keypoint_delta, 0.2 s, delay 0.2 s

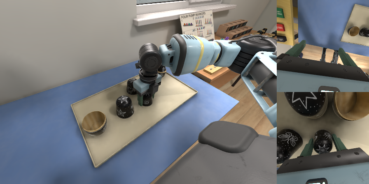R 37 377 329, 0 100 0, 77 0 63, 61. L -327 72 9, 0 100 0, 83 0 56, 110. Base. Head -34 45. Camera 397, 0 71 71, 100 0 0

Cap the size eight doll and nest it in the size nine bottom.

R501485501510500508490500492
